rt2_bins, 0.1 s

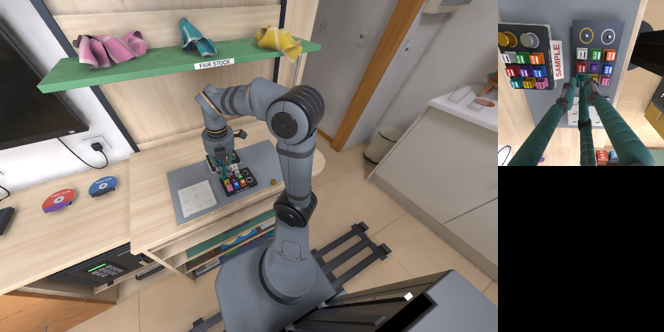R 443 51 69, 1 0 -100, -68 -73 0, 19. Base. Head -24 48. Camera 12 136 581, 61 -28 -74, -41 -91 0

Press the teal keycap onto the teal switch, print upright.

0 127 128 127 128 128 126 228 128 128 128 128 128
